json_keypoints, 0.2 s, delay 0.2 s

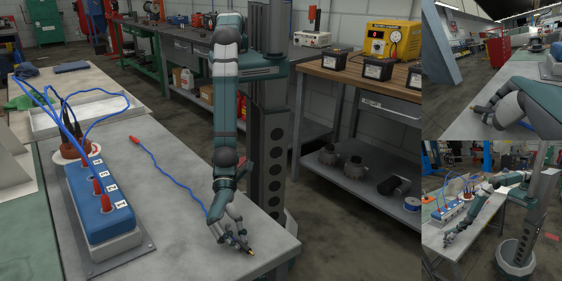R 257 739 837, -35 67 -65, 89 45 -2, 3, tips 15 30 124, 17 54 125, 7 43 72. Base. Camera 415 1296 1414, -17 -88 -45, -98 21 -5
{"arm": {"points": [299.2, 658.1, 915.3, 246.6, 733.3, 837.1, 267.5, 743.8, 836.6], "thumb": [14.8, 30.4, 123.9], "index": [17.1, 54.3, 125.2], "middle": [6.6, 43.2, 72.1]}, "base": [0.0, 0.0, 0.000]}

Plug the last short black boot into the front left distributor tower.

{"arm": {"points": [260.1, 633.7, 947.7, 205.6, 706.4, 868.6, 223.1, 716.1, 868.0], "thumb": [19.8, 62.4, 109.9], "index": [23.1, 23.3, 108.2], "middle": [6.6, 43.2, 68.1]}}
